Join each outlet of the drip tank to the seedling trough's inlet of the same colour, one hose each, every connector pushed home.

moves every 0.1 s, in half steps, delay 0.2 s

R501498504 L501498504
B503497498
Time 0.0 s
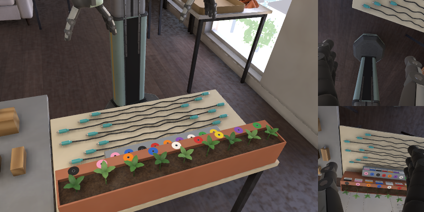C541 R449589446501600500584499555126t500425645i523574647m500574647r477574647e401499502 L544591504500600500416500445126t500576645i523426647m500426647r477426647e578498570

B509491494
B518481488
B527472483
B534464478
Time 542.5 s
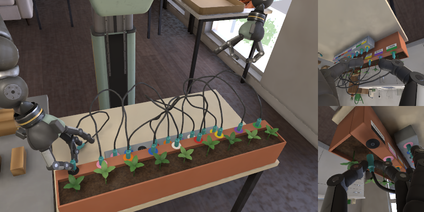C541 R449637353547588489522500598007t500487644i523578645m500511646r477578645e381553426 L586617462480587455592501461024t500522629i523398629m500480630r477397629e604553568

hold
hold
hold
hold
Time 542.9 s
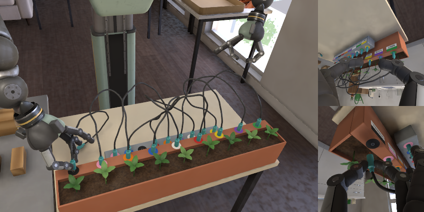C541 R449637353547588489522500598007t500487644i523578645m500511646r477578645e381553426 L586617461480587455592501461024t500522629i523398629m500480630r477397629e604553568

hold
hold
hold
hold
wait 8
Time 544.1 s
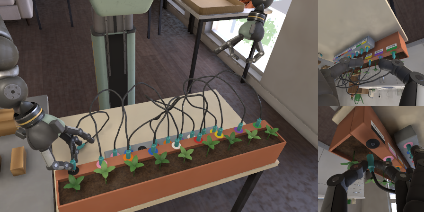C541 R449637353547588489522500598007t500487644i523578645m500511646r477578645e381553426 L586617461480587455592501461024t500522629i523398629m500480630r477397629e604553568

hold
hold
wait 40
R497502503503500497500
R494506506506500494500
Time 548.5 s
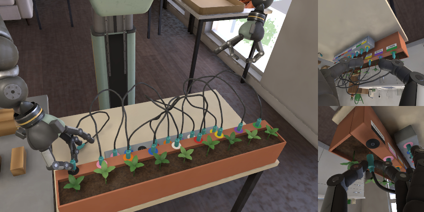C541 R449637353547588489522500598007t500487644i523578645m500511646r477578645e381553426 L586617461480587455592501461024t500522629i523398629m500480630r477397629e604553568

R494508506508500494500
R494508506508500494500
R494508506508500494500
R494508506506500494500
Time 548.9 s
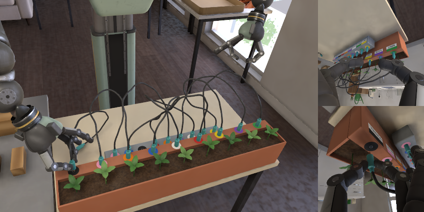C541 R448639354551586494522494597007t500487644i523578645m500511646r477578645e381554426 L586617461480587455592501461024t500522629i523398629m500480630r477397629e604553568

R496508505504500495500
R497508503
R497508501
R499506502
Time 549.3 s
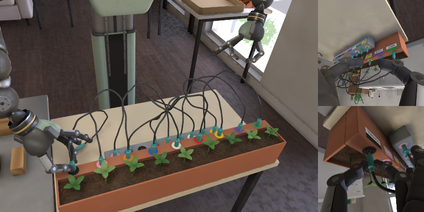C541 R448641354553585497522490597007t500487644i523578645m500511646r477578645e382556426 L586617461480587455592501461024t500522629i523398629m500480630r477397629e604553568

R499508502
R499512502
hold
hold
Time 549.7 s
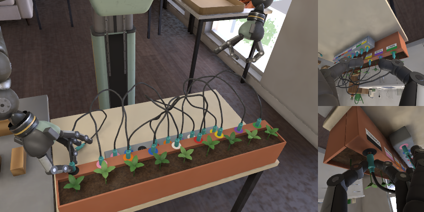C541 R448642354553584497522490597007t500487644i523578645m500512646r477578645e382557426 L586616462480587455592501461024t500522629i523398629m500480630r477397629e604553568

hold
R497510501
R497514503
R497518503
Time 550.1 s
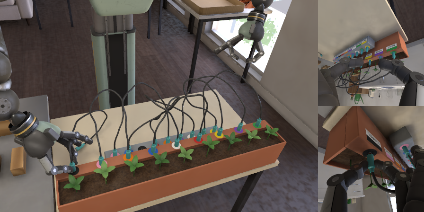C541 R448642354553584497522490597006t500488643i523578645m500512646r477578645e382557426 L586617462480587455592501461024t500522629i523398629m500480630r477397629e604553568

R497520503
R497520503
R497516501
R497518501
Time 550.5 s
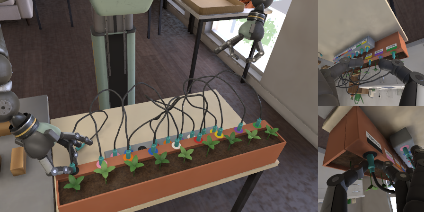C541 R447644355554584497522490597006t500488643i523578645m500512646r477578645e382558426 L586617462480587455592501461024t500522629i523398629m500480630r477397629e604553568

R497520503
R497522503
hold
hold
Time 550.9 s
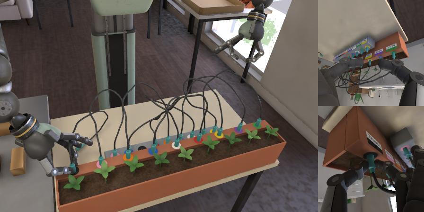C541 R447644354554584496522491597006t500488643i523578645m500512646r477578645e383558426 L586616462480587455592501461024t500522629i523398629m500480630r477397629e604553568

R497508501t500525486i500501499m500458472r500501499
R497512503t500515493i500510495m500472484r500510495
R499508504t500499500i500518490m500494497r500517491
R499502504t500491502i500519488m500506500r500520488
R497498503t500491502i500516488m500507500r500515489
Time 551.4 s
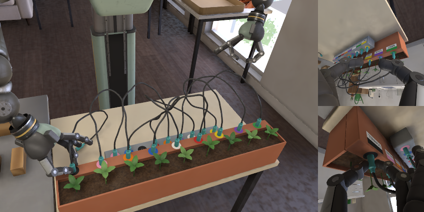C541 R447644354554584497522490597007t500488643i523583643m500513646r477582643e383558426 L586617462480587455592501461024t500522629i523398629m500480630r477397629e604553568

R497494501t500491502m500507500r500510492
R495488502500500500500t500495501i500508493r500506495
R492484504t500499500m500501500
R486478504i500504496
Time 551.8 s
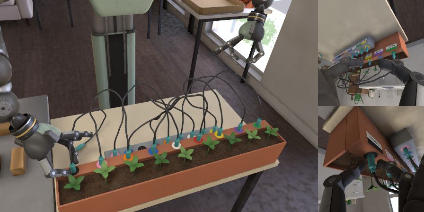C541 R447643354553585497522490597023t500479645i523599633m500520646r477602630e382557426 L586617461480587455592501461024t500522629i523398629m500480630r477397629e604553568

R482470504i500503497
R473458505
R466448505i500504496
R459440507
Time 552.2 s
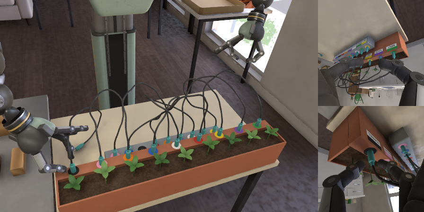C541 R443637355553585497522490597023t500479645i523600632m500520646r477603629e379554427 L586616461480587455592501461024t500522629i523398629m500480630r477397629e604553568

R456432506
R458432506
R460438505
R471452505
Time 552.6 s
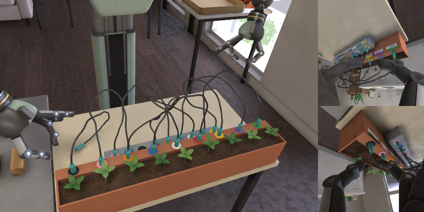C541 R435625355553584497522490597023t500479645i523600632m500520646r477603629e374549429 L586616462480587455592501461024t500522629i523398629m500480630r477397629e604553568

R480470503
R490484503
hold
hold
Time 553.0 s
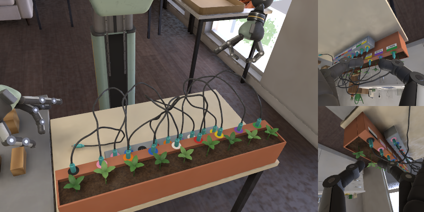C541 R430616356553584497522490597023t500479645i523600632m500520646r477603629e370544431 L586616462480587455592501461024t500522629i523398629m500480630r477397629e604553568

hold
hold
hold
hold
hold
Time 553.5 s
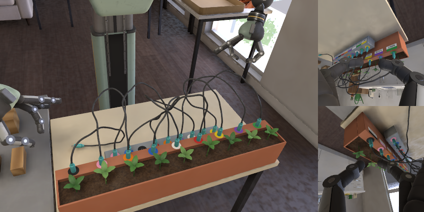C541 R430616356553585497522490597023t500479645i523600632m500520646r477603629e371543431 L586616461480587455592501461024t500522629i523398629m500480630r477397629e604553568

R493498513
R486496527
R476492545
R466490560
R460490573
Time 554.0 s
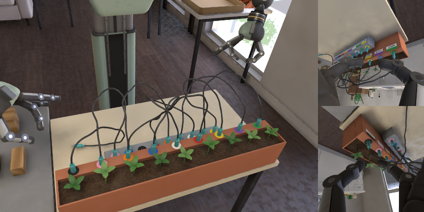C541 R428615359553585497522490597023t500479645i523600632m500520646r477603629e367544433 L586617461480587455592501461024t500522629i523398629m500480630r477397629e604553568

R457490580e429502558
R456490582
R458490583
R460492577
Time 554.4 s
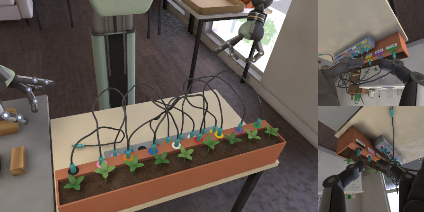C541 R418613377553584496522490597023t500479645i523600632m500520646r477603629e347545448 L586616462480587455592501461024t500522629i523398629m500480630r477397629e604553568

R463492568
R474494550
R484496533
R492496516
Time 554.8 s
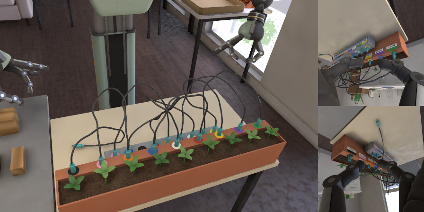C541 R411612390554584496522490597023t500479645i523600632m500520646r477603629e339549458 L586616462480587455592501461024t500522629i523398629m500480630r477397629e604553568

hold
hold
hold
hold
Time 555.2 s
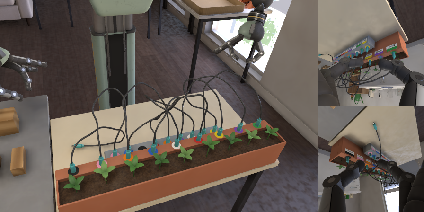C541 R409612393554584497522489597023t500479645i523600632m500520646r477603629e336550461 L586617461480587455592501461024t500522629i523398629m500480630r477397629e604553568

Lt500506506m500494506
Lt500520515m500478515
Lt500541518m500459517
Lt500544512m500454510
Lt500537503m500467502
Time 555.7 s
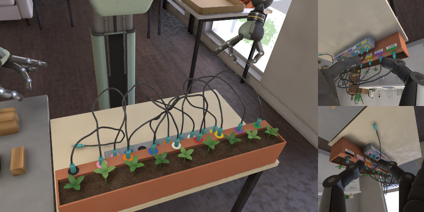C541 R409612393554584497522489597023t500479645i523600632m500520646r477603629e336550461 L586616461480587455592501461046t500531638i523398629m500467641r477397629e604553568

Lm500483498
Lt500510497
hold
Lt500502499
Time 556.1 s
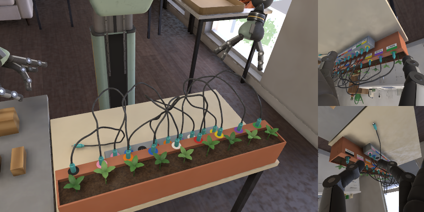C541 R409612393554584497522489597023t500479645i523600632m500520646r477603629e336550461 L586616461480587455592501461126t500573646i523398629m500428647r477397629e604553568

Rt500492503m500507503
Rt500478505m500525505
Rt500456503m500542503
Rt500455499m500546498
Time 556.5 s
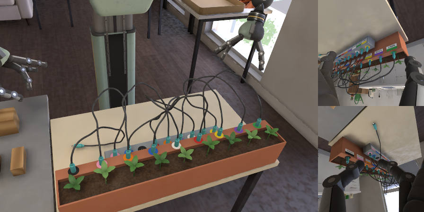C541 R409612393554584497522489597029t500476646i523600632m500523648r477603629e336550461 L586616461480587455592501461126t500575645i523398629m500427647r477397629e604553568

Rt500462495m500533495
hold
Rm500507498
Rt500494498
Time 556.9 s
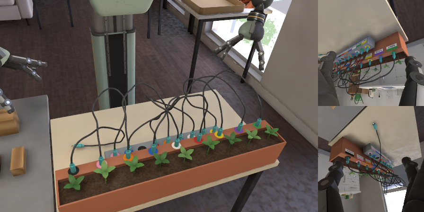C541 R409612393554584497522489597124t500429647i523600632m500571647r477603629e336550461 L586616461480587455592501461126t500576645i523398629m500427647r477397629e604553568

R501498503499500502500t500500499i500503497m500498500 L497498503t500497500m500501500
R502500505t500504500m500494500 L489496500501496503500t500494500m500505500
R505504510499498504500t500508500m500491500 L478492496506490508500t500491500m500508500
R507510517498494506500t500510500i500503497m500490500 L457486489509480516500t500490500m500510500
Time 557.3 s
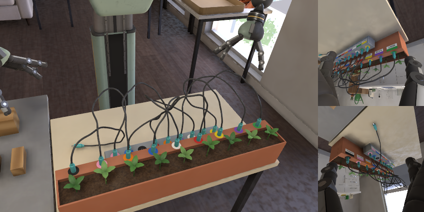C541 R410612393553585497522490597126t500426645i523600632m500572647r477603629e336550461 L585616462480587455592501461126t500574645i523398629m500427647r477397629e604553568

R510512520499492510500t500511500m500489500 L441482486514472522500t500489500m500510500
R516516527500492513500t500509500m500489500 L429478484517468525500t500491500m500511500
R520520533499490515500t500507500m500490500 L426478482518466528500t500493500m500511500
R522524540498488518500t500506499m500490499 L426478480518464528500t500494500m500511500
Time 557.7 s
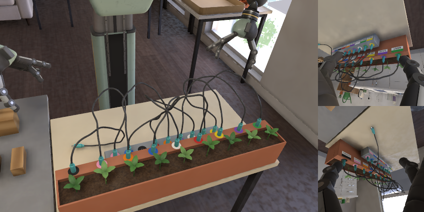C541 R412614397548588499518492598105t500437645i523599632m500560647r477603629e337550460 L575613459476588458596516478105t500563645i523398629m500439647r477397629e605551563

R523526542497486520500t500506499m500489499 L424478482518464528500t500494500m500511500
R526528541498486518500t500507499m500489496 L424476482517464529500t500493500m500511500e499482455
R525530538498488518500t500508500m500489492 L424478482517464529500t500493500m500511500
R524534534496488518500t500509500m500489488 L424478482517464529500t500492500m500511500
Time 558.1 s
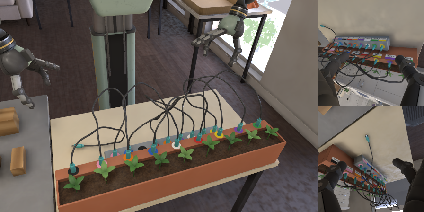C541 R416620405536593501510495599085t500444645i523599632m500547646r477603629e339549457 L559609454468587462593537507086t500556645i523398629m500452647r477397629e606549552

R522538529497488516500t500509498m500490487 L425478484518466528500t500491500m500511500
R520540522499490515500t500509494m500490491 L426478482516466527500t500491500m500512500
R519544517500490513500t500509492m500490496e532492464 L424476482517464529500t500491499m500512499
R517548512498490512500t500509489m500490499e533494465 L424476482517464529500t500491499m500512499
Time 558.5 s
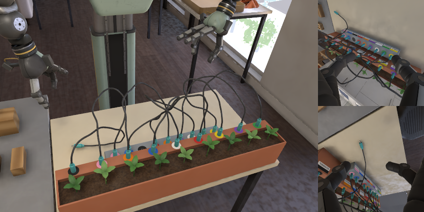C541 R421628411523597501501498600061t500453644i523599632m500532633r477603629e343548452 L542604449460584464577552536065t500548645i523398629m500465647r477397629e605546543

R516550510498492512500t500510488m500495500e540500463 L425478484518466528500t500491500m500506500
R516552510498492512500t500510491m500495500 L427480485516466527500t500490500m500505500e491496461
R514552507498492512500t500508495m500497500 L435480486514468526500t500489500
R516550508498492512500t500507499 L453484490510478519500t500488500
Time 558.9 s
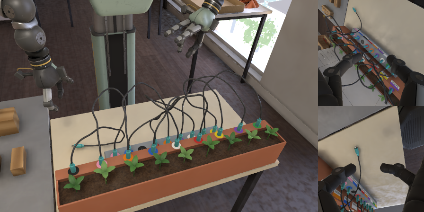C541 R425640414514599502495499600040t500466632i523599632m500523631r477603629e351547444 L525599444452580463552560561044t500538645i523398629m500476647r477397629e603545533

R516552508498492512500t500506501 L472492496507486511500t500497500m500505499r500501501
R516548503499492510500t500507501 L485494499502492507500t500489497i500504503m500519493r500504504
R515544499499494508500t500504499i500503497m500496498 Lt500498500i500499500m500499500r500501500
R515542495498496506500t500501500i500504497m500499500 Lt500495500m500495501
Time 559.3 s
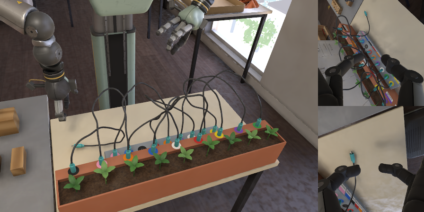C541 R428653415504600501488499599028t500475629i523599632m500520631r477603629e363550435 L516597442449576460534560572027t500528645i523398630m500483645r477398629e602545527

R513540488498496506500t500502500
R513536481t500502499i500503497m500496499r500499501 Lr500496496
R515532476499498502500t500502500i500502498m500501500r500499500 Lr500496496
R514528471 Lr500496496
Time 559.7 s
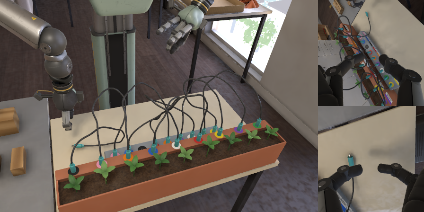C541 R431661412500600501485499599025t500477629i523601630m500519630r477603629e369553431 L516597442448576460534561572027t500524645i523397629m500479646r477402633e602545527

R513526469r500501499
R511524470r500504496
R511522474r500504496
R510516478r500504497 Lr500496496
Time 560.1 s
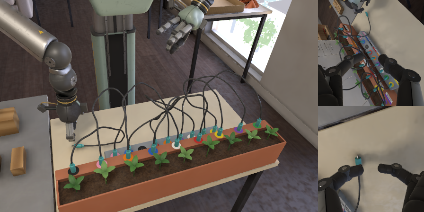C541 R434668406499600501485499599024t500478629i523603629m500519630r477599632e376556428 L516597442448576460534561572027t500523645i523397629m500478646r477402633e602545527

R508512484r500504496
R504510489r500503497
R503506492r500501499
Lr500496496
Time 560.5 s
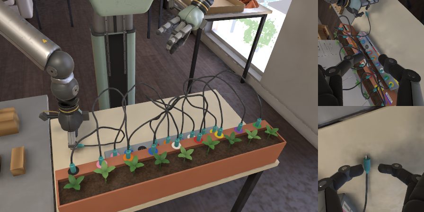C541 R436671401499600501485499599024t500478629i523603629m500520630r477602629e380558426 L516597442448576460534561572027t500523645i523397629m500478646r477402633e602545527

L499498502
Lr500494494
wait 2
R500504500500504500500 Lr500496496
R500508500500510500500e510502497
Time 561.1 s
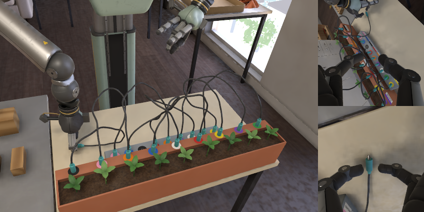C541 R436672400499600500485499599024t500478629i523603629m500520630r477603629e381559426 L516597442448576460534561572027t500523645i523397629m500478646r477401632e602545527

R500510500500510500500
R500508500500506500500
R501510503500504500500
R501510504 Lr500496496
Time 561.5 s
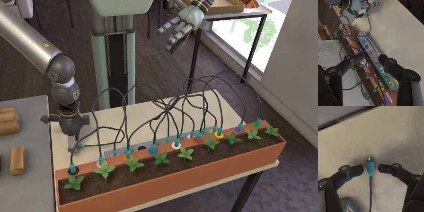C541 R436674400499600501490499600024t500478629i523603629m500520630r477603629e382560426 L516597442448576460534561572027t500523645i523397629m500478646r477402633e602545527

R499510504
R499508502
R500510500
R500510500 Lr500496496
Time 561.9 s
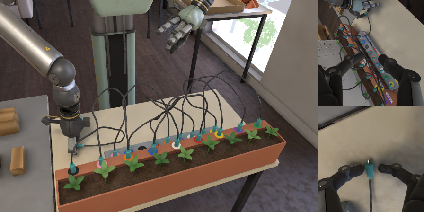C541 R436677400499600501492499600024t500478629i523603629m500520630r477603629e383561426 L516597442448576460534561572027t500523645i523397629m500478646r477402633e602545527

R499510502
R499498502
R499496504m500500501
Lr500494494
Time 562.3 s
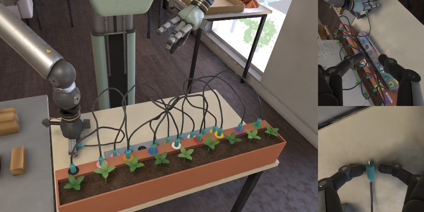C541 R436678399499600500492500600023t500479628i523603629m500520630r477603629e383562426 L516597442448576460534561572027t500523645i523397629m500478646r477402633e602545527

hold
Lr500496496
Lr500496496
Rt500502500m500498500
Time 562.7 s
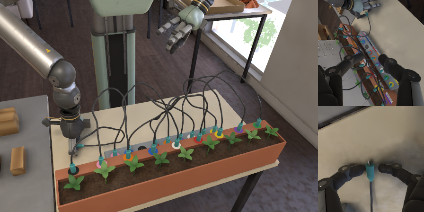C541 R436678400499600501492499600024t500478629i523603629m500520631r477603629e383562426 L516597442448576460534561572027t500523645i523397629m500478646r477401633e602545527

Rt500505500m500495500 Lr500496496
hold
Rt500504500m500495500
Rt500503500m500495500
R499500502t500503500m500495500 Lr500496496
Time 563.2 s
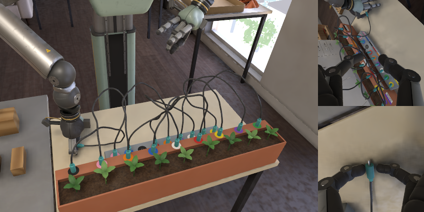C541 R436678400499600501492499600016t500482629i523603629m500516631r477603629e383562426 L516597442448576460534561572027t500523645i523397629m500478646r477402633e602545527

Rt500503500m500495500
Rt500499499m500499499
R499502502t500502498i500497502m500495497r500497503
Rt500505496i500494505m500490494r500494505 Lr500494494
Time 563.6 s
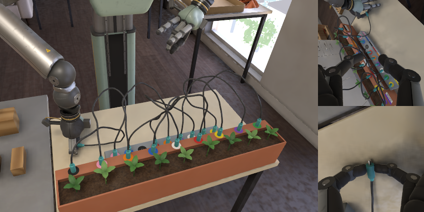C541 R436678400499600501492499600011t500484629i523603629m500512631r477603629e383562426 L516597442448576460534561572027t500523645i523397629m500478646r477402633e602545527

Rt500506497i500494505m500489494r500494505
Rt500507497i500494505m500489494r500494505 Lr500496496
R499500502i500494505r500494505 Lr500496496
Rt500507497i500494505r500494505
